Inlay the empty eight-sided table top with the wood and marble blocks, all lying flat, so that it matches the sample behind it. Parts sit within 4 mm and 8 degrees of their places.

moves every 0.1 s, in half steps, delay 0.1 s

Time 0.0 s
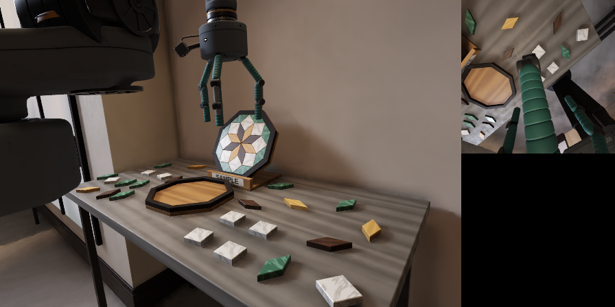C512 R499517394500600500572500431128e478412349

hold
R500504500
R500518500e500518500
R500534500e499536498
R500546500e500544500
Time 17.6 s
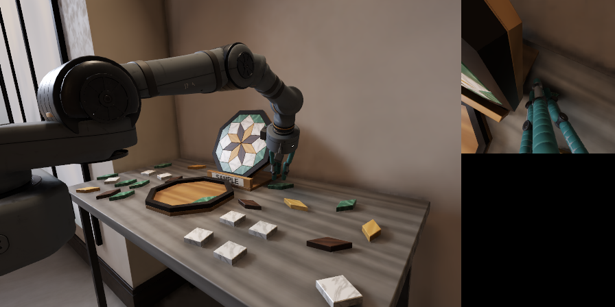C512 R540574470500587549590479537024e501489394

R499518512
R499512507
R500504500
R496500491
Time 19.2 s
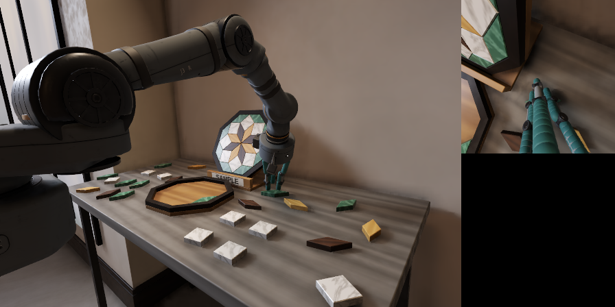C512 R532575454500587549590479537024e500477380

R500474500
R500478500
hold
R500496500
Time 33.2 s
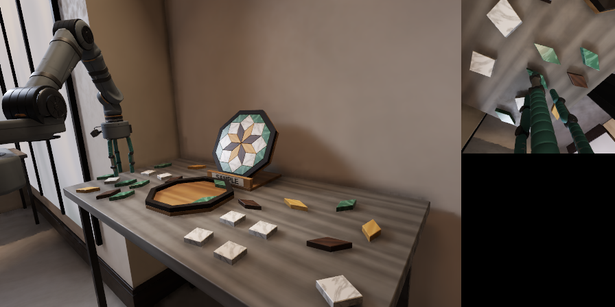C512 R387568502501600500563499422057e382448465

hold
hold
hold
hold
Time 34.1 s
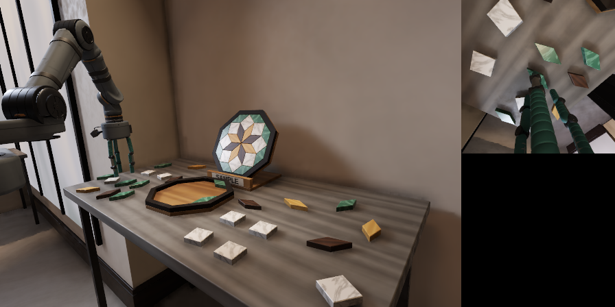C512 R388571501500600500564500423057e384450467

R504528498
R500518500
R500512500
hold
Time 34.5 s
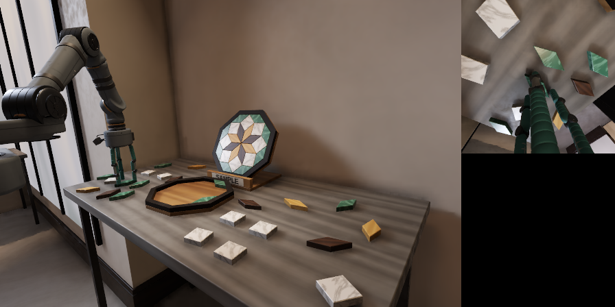C512 R389577501500600500564500423057e384453470

hold
hold
R500502500500500500482
hold
hold
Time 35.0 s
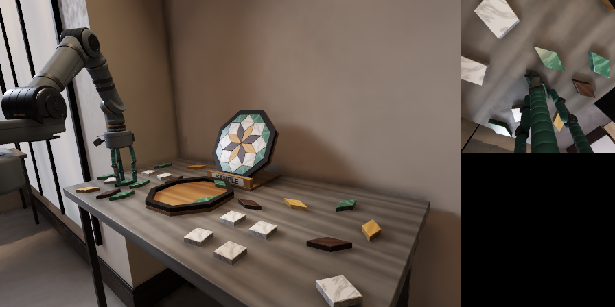C512 R389577501500600500564500423055e385453470

hold
hold
hold
hold
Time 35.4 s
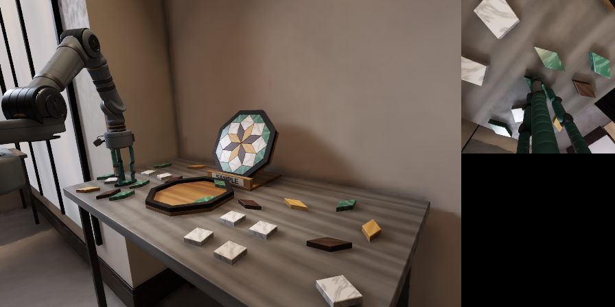C512 R389577501500600500564500423042e385453470

hold
R504482498
R513466496
R540460485500502500500
R566462475500506500500
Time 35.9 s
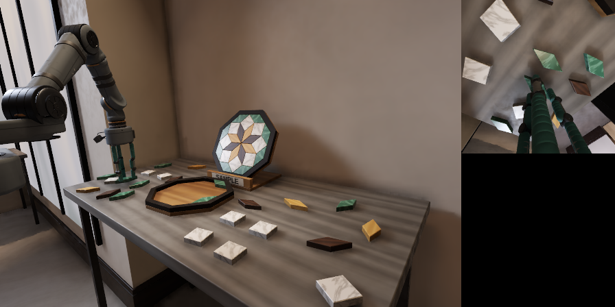C512 R393571500501600500563500423041e387449466

R587470469500508500500
R598480464498506501500
R604486463498506501500
R604492463500506500500
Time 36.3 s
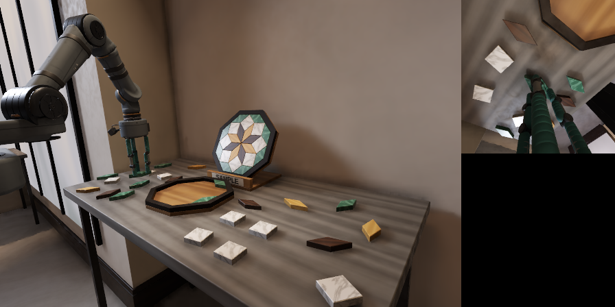C512 R413566492499600500559500420041e399448457

R603496461499506498500
R602498462501508497500
R596502465501508497500
R589504468499506498500
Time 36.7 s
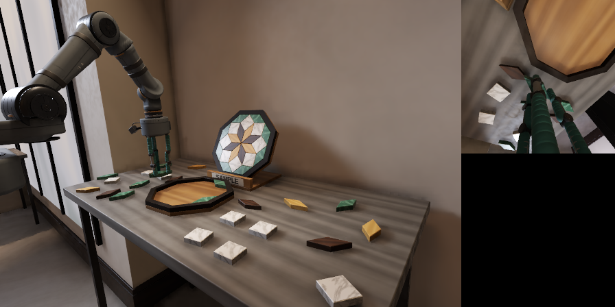C512 R435566484499600500555501416041e412450450

R572506474499506498500
R553510481500506500500
R532512489502504499500
R515510495
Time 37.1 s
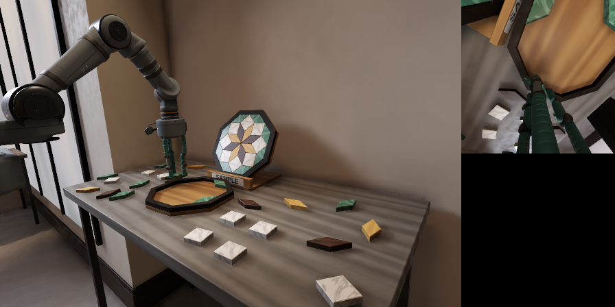C512 R447568480499600500552501414041e419454448

R504506498499502498500
hold
hold
hold
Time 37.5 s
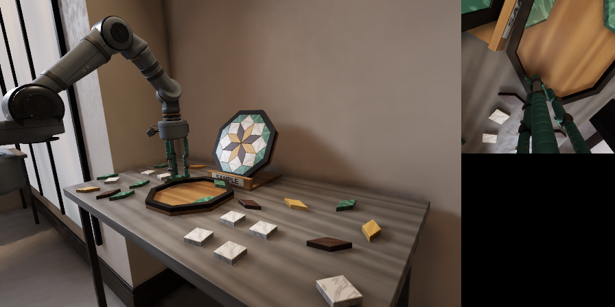C512 R448569480500600500551500414041e420454448

hold
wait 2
R502504499500502500500
R504508498
R504510500500502500500
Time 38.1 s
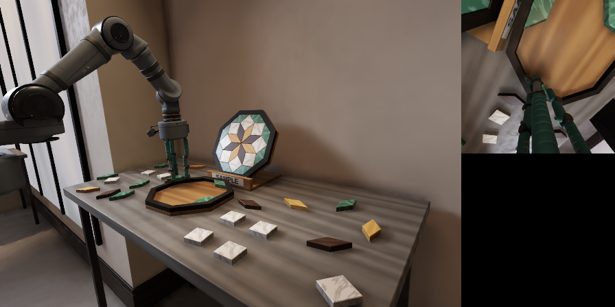C512 R448570480500600500550500414041e420455448

R502510499
R500510500
R498510501
R498508501
